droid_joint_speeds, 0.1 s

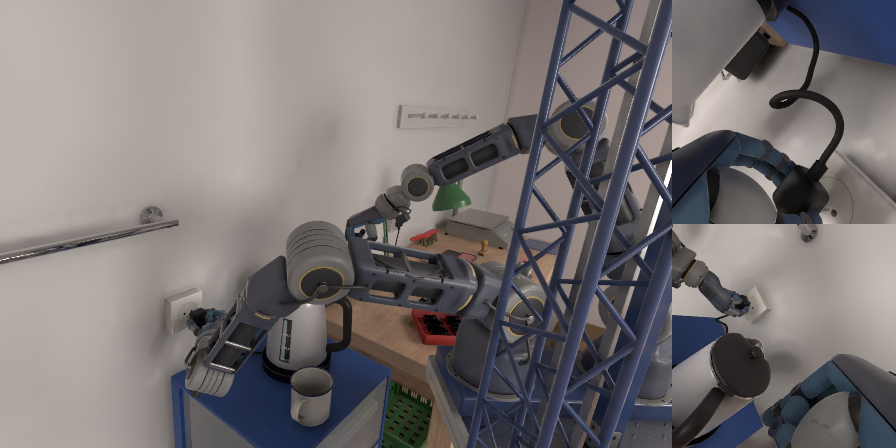R joints -31 28 39 101 -27 16 8, 451 386 319, 2 8 -100, 26 96 9, 0, tips 18 37 68, 15 39 104, 5 36 63, -8 34 56. L joints 104 70 19 84 -92 -71 -65, 390 741 152, 64 77 1, -77 64 1, 31, tips 13 -17 104, 20 -61 105, 6 -60 105, -9 -36 47. Torso joints 673. Camera -433 492 658, 95 -6 -30, -4 -100 7

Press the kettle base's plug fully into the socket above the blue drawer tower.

[0.00, 0.00, 0.00, 0.00, 0.00, 0.00, 0.00, 1.00, 0.000, 0.000, 0.000, 0.000, 0.000, 0.000, 0.000, 0.000, 0.000, 0.000, 0.000, 0.000, -0.02, 0.10, 0.04, -0.11, 0.06, -0.02, -0.17, 0.80, 0.000, 0.000, 0.000, 0.000, 0.000, 0.000, 0.000, 0.000, 0.000, 0.000, 0.000, 0.000, 0.000]
